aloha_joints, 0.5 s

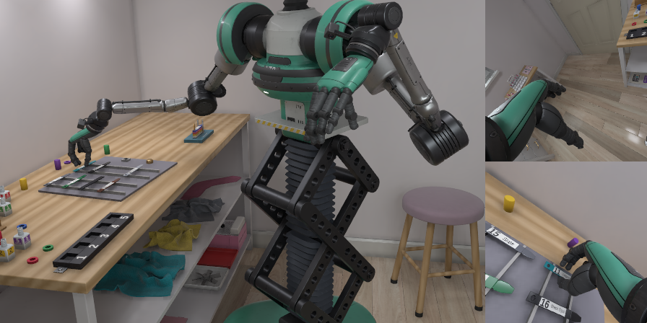R joints 6 41 21 72 14 -59 39, 420 -673 38, 2 -3 -100, 51 -86 4, 21, tips 15 29 124, 24 65 125, 7 65 126, -10 40 66, -21 39 59. L joints -4 44 50 138 65 -109 9, 322 404 333, 0 0 -100, -100 0 0, 96, tips 15 12 123, 21 -106 124, 4 -106 125, -13 -107 122, -28 -104 102. Torso joints 298. Base. Camera 1012 1027 576, -58 -75 -31, -79 62 -4
[-0.071, 0.768, 0.873, 2.403, 1.137, -1.899, 0.152, 1.00, 0.015, 0.012, 0.123, 0.021, -0.106, 0.124, 0.004, -0.106, 0.125, -0.013, -0.107, 0.122, -0.028, -0.104, 0.102, 0.102, 0.715, 0.360, 1.263, 0.238, -1.026, 0.676, 0.21, 0.015, 0.029, 0.124, 0.024, 0.065, 0.125, 0.007, 0.065, 0.126, -0.010, 0.040, 0.066, -0.021, 0.039, 0.059, 0.298, 0.000, 0.000, 0.000]

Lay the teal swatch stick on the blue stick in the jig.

[-0.071, 0.768, 0.873, 2.402, 1.136, -1.898, 0.152, 1.00, 0.015, 0.012, 0.123, 0.021, -0.106, 0.124, 0.004, -0.106, 0.125, -0.013, -0.107, 0.122, -0.028, -0.104, 0.102, 0.114, 0.703, 0.346, 1.228, 0.224, -0.994, 0.681, 0.22, 0.015, 0.029, 0.124, 0.024, 0.065, 0.125, 0.007, 0.065, 0.126, -0.010, 0.040, 0.065, -0.021, 0.039, 0.059, 0.298, 0.000, 0.000, 0.000]
